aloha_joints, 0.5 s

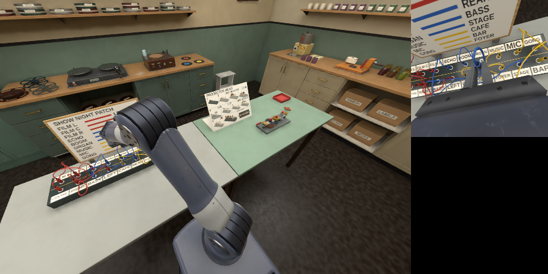R joints -24 44 72 -28 33 41, 669 214 216, 60 -1 -80, 4 -100 4, 13. Torso joints 584. Base. Head -31 45. Camera 11 112 762, 60 -37 -71, -52 -85 0
[-0.426, 0.772, 1.255, -0.492, 0.573, 0.719, 0.11, 0.584, 0.000, 0.000, 0.000, -0.549, 0.787]

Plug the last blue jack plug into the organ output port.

[-0.396, 0.987, 1.145, -0.635, 0.428, 0.904, 0.00, 0.584, 0.000, 0.000, 0.000, -0.548, 0.788]
